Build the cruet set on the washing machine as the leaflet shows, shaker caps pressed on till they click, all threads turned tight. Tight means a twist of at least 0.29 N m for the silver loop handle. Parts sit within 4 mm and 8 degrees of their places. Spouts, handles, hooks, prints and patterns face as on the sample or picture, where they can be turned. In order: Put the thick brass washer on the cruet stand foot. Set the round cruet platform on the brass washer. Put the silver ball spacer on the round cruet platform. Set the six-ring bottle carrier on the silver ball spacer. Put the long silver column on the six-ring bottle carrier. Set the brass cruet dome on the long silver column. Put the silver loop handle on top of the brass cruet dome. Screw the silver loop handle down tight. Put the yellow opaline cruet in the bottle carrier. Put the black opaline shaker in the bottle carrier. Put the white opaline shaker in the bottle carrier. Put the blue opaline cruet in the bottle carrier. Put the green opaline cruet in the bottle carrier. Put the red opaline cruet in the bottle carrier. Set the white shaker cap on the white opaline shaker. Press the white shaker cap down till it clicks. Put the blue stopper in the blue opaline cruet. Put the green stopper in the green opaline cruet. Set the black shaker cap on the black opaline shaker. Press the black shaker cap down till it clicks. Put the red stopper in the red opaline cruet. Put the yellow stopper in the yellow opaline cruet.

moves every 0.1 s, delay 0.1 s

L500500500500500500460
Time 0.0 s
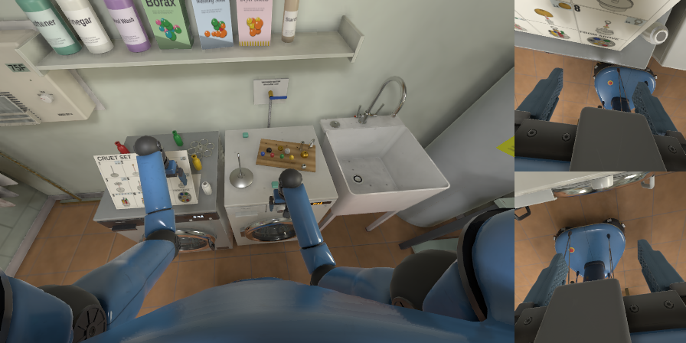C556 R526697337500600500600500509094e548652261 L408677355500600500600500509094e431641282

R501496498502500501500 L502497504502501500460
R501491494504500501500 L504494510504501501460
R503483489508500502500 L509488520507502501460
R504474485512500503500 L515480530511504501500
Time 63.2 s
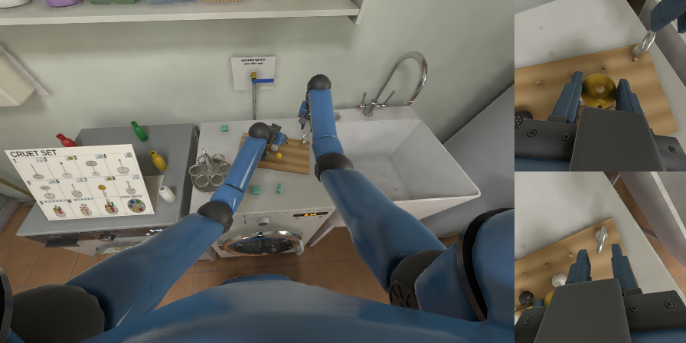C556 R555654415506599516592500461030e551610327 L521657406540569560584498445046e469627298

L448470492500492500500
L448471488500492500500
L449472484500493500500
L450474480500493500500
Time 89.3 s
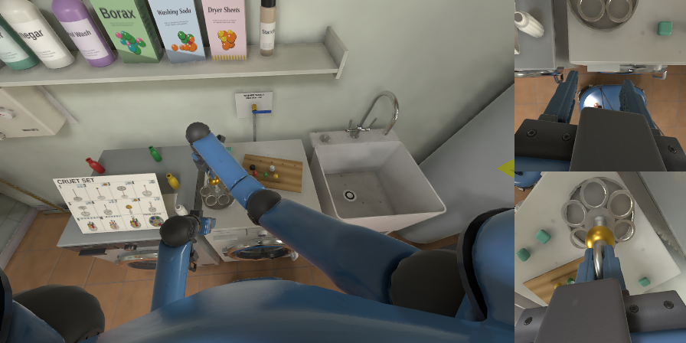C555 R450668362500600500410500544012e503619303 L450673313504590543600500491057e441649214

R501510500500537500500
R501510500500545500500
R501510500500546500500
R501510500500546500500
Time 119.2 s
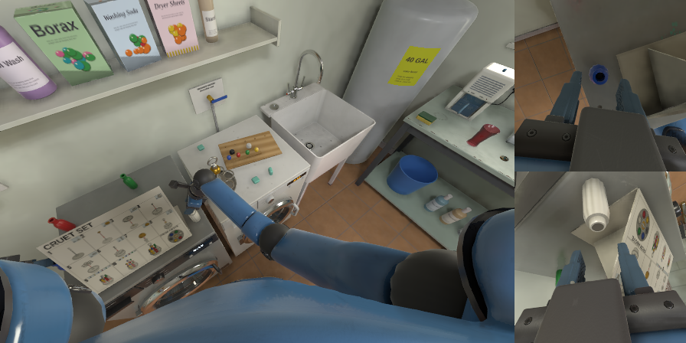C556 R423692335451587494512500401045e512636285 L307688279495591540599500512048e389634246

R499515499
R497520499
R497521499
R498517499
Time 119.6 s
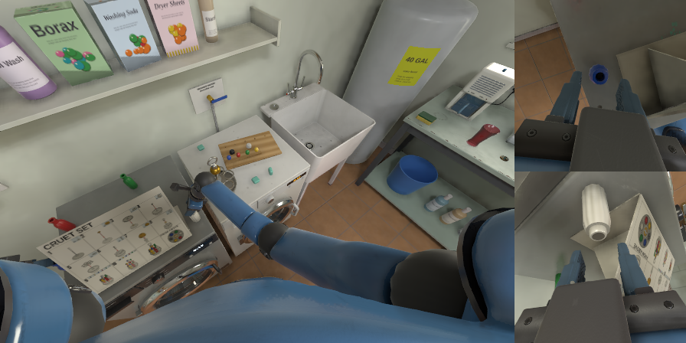C556 R422698335451587494512500401045e511635286 L307688279495591540599500512048e389634247

R498511500501501500460
R499505500501501500460
R501501500500500500460
R501500500
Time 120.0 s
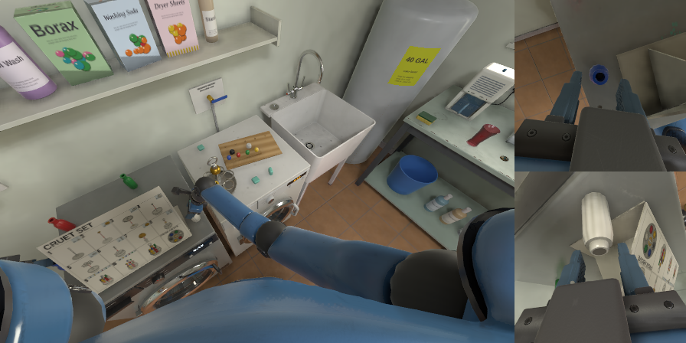C556 R422703334451587495512500401045e509634286 L307688279495591540599500512048e389634246

R501500500500500500460
hold
R500499500
R500493500
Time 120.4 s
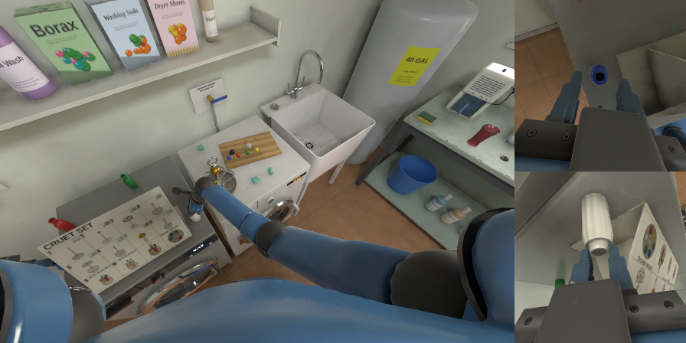C556 R422703335450587494512500401024e509634286 L307688279495591540599500512048e389634246

R499484502499500501500
R499475507498501502500
R499468512498501503500
R500460519497501505500
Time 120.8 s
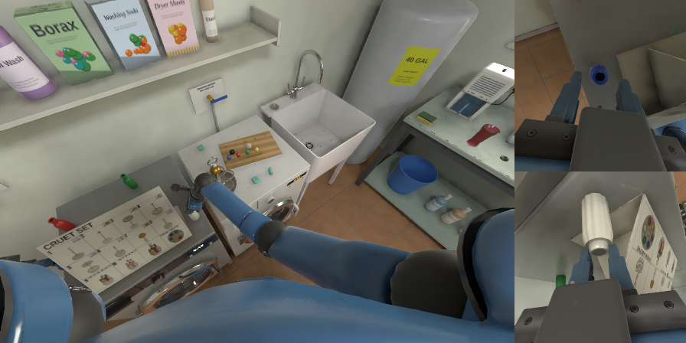C556 R422697336449586493511499401024e510634287 L307688279495591540599500512048e389634246

R501454526495502507500
R504453531496503508500
R508453535498504508500
R512458539499505508500
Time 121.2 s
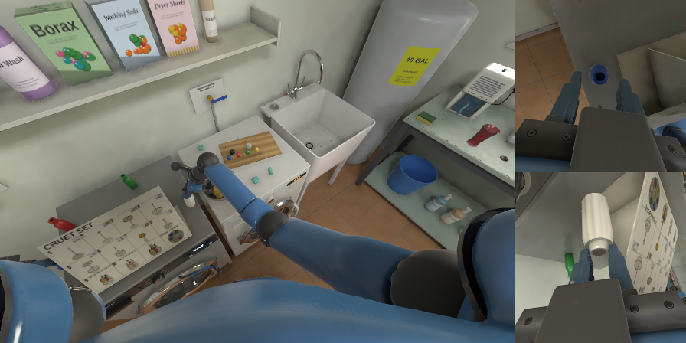C556 R422678347441580491508494401024e511631294 L307688279495591540599500512048e389634246

R516463543501506508500
R521469547502508508500
R524474549503510506500
R529481548504510504500
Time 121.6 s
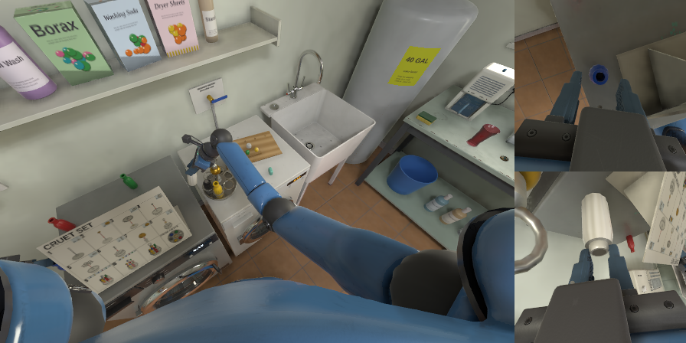C556 R429662366431573497499495400024e515627302 L307688279495591540599500512048e389634246

R534488546505509502500
R540501538504508497500
R543514529503507492500
R540528513500504487500
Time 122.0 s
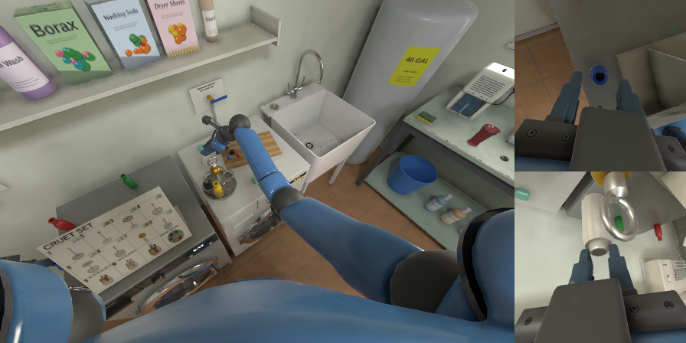C556 R444657385431571511486501401024e521624308 L307688279495591540599500512048e389634246

R535535499497501485500
R522533489496499487500
R510528484496497490500
R503521487
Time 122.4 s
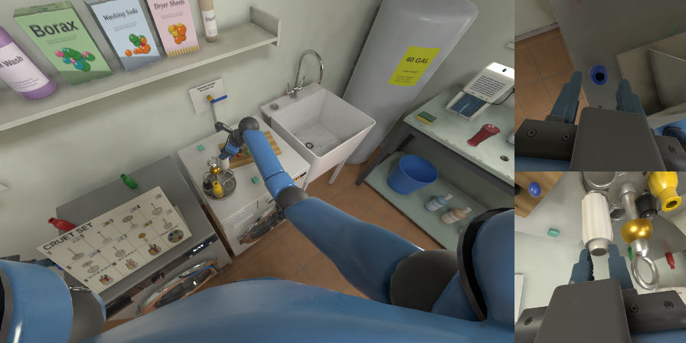C556 R458671387446584511483502401024e524626309 L307688279495591540599501512048e389634246

R501514493499499498500
hold
R500500500
hold
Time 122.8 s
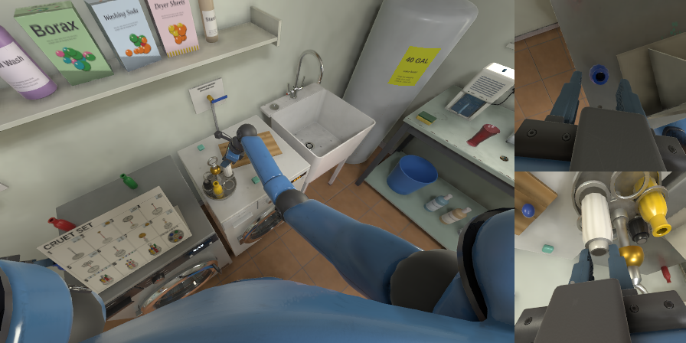C556 R459678384451587507486500401024e523627307 L307688279495591540599500512048e389634246

hold
R501503500499500500500
R501507500
R501511500
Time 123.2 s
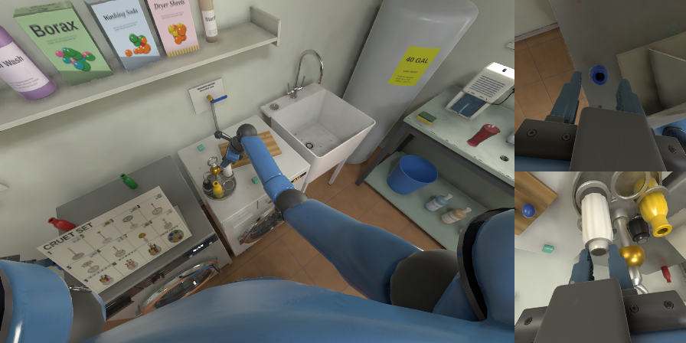C556 R459678384450587507486500401024e523626308 L307688279495591540599500512048e389634246

R501514499
R501519499
R501523499
R500519500
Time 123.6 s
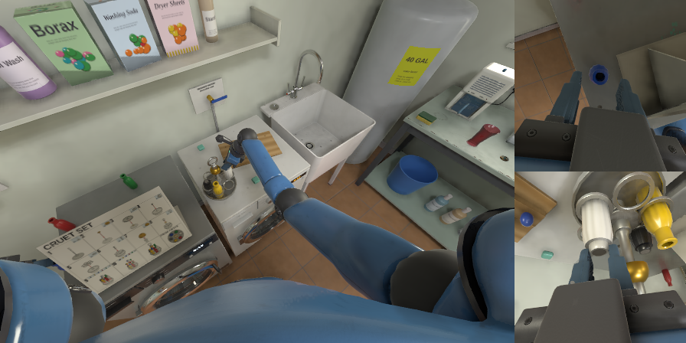C556 R459685384450587507486499401024e523626308 L307688279495591540599500512048e389634246

R500512500500500500510
R500505500500500500509
hold
hold
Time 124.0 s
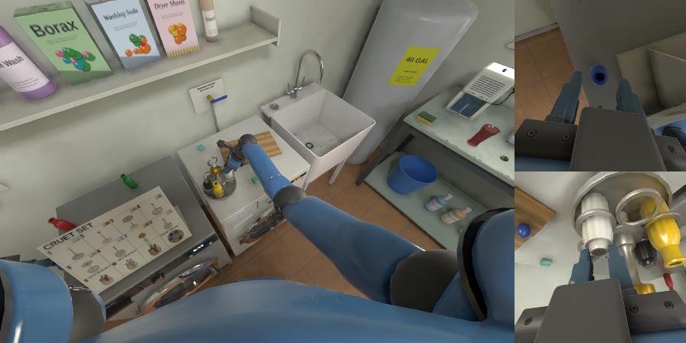C556 R459691384450587507486499401029e523624309 L307688279495591540599500512048e389634246

hold
hold
hold
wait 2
R503495500 L501505500
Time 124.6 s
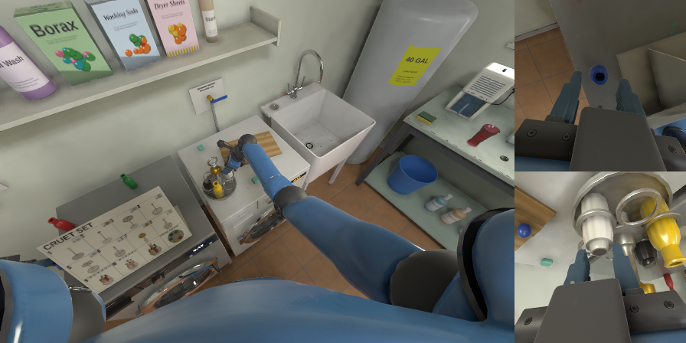C556 R459691384450587507486499401033e523624309 L307688279495591540599500512048e389634246

R505488499 L501511501
R507480499 L501517502
R508475499 L501520503
R506474499 L501519503
